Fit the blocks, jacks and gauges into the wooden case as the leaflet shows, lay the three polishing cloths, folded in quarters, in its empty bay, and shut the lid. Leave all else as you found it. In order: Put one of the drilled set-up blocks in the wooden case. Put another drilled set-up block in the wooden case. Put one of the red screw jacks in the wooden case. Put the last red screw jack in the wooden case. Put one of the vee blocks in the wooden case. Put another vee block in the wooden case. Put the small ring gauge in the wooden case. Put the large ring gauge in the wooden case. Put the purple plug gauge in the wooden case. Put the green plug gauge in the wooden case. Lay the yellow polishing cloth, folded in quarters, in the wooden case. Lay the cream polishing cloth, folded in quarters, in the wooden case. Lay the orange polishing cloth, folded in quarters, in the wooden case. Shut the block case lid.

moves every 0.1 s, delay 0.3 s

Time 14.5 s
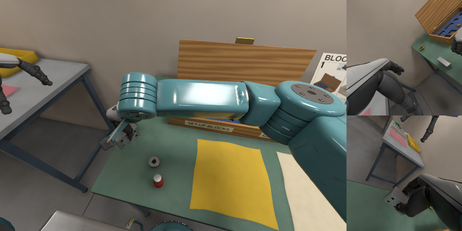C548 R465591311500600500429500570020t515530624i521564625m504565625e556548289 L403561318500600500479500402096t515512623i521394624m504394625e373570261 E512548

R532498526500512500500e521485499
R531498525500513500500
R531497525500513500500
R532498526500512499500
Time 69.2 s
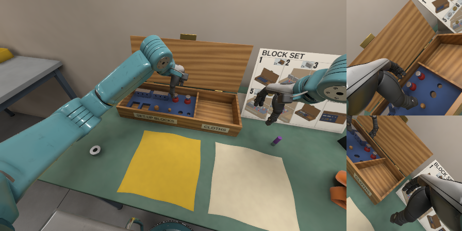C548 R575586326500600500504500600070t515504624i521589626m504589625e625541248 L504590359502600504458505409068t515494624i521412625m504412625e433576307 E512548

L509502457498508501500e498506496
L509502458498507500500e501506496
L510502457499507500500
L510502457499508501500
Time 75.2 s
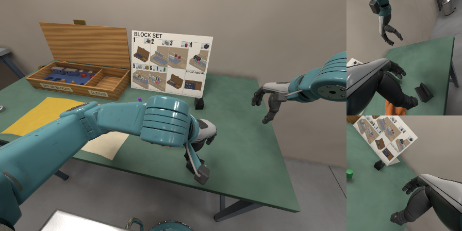C548 R572587329500600499504501600068t515506624i521588626m504589625e623542252 L517594296500600500427500432068t515494624i521412625m504412625e439575308 E512548

R474507530501499500500i500501500 L502513500
R474507530501499500500 L501513499
R473507530501499500500 L501513499
R473507530501498500500 L501513500
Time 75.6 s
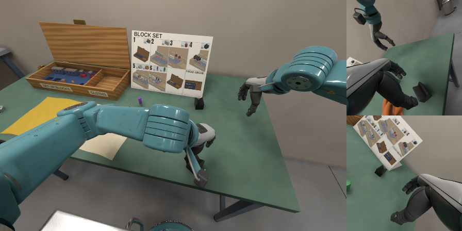C548 R562590340500600499503501600068t515506624i521588625m505588625e614543264 L518599296500600500427500432068t515494624i521412625m504412625e437576307 E512548

R473507530 L501514500
R474507530500499500500 L501514500
R473507530 L501513500
R473507530501499500500 L501513500
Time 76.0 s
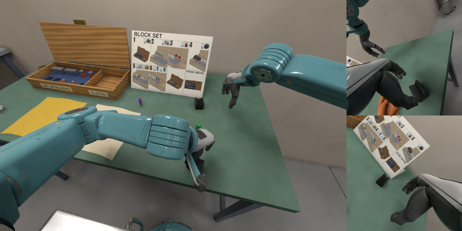C548 R551593353500600500501500600068t515505624i521588625m505589625e601545275 L518605296500600500427500432068t515494624i521412625m504412625e436579305 E512548

R474509530 L500513500
R475512529501499500500 L500513500
R479519524501499500500 L500513500
R484528518501499500500 L500513500
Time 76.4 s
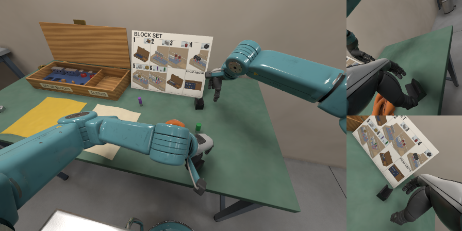C548 R539596366500600499499501600068t515505624i521588625m505589625e585546284 L519610296500600500427500432068t515494624i521412625m504412625e434582304 E512548

R491536511 L500514499
R497538505 L501513500
R500534501 L500511500e497508494
R501527500 L500508500
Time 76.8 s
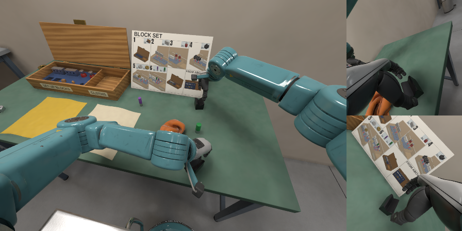C548 R532607374500600499498501600068t515505624i521588625m505589625e571552288 L519616295500600500427500432068t515494624i521412625m504412625e433585302 E512548

R500519500 L500506500
R500511500 L500504500
R500505500
hold
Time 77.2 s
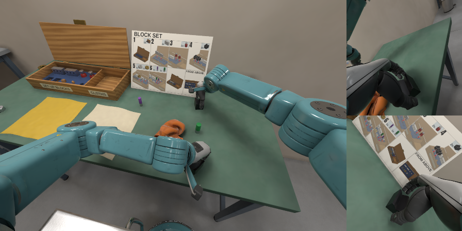C548 R532619374500600500498500600068t515505624i521588625m505589625e568558287 L519620296500600500427500432068t515494624i521412625m504412625e432587300 E512548

hold
hold
Rt500505500i500495500m500494500 Lt500493500i500505500m500506500
Rt500511500i500489500m500489500 Lt500487500i500511500m500511500
Rt500512500i500488500m500488500 Lt500487500i500512500m500512500
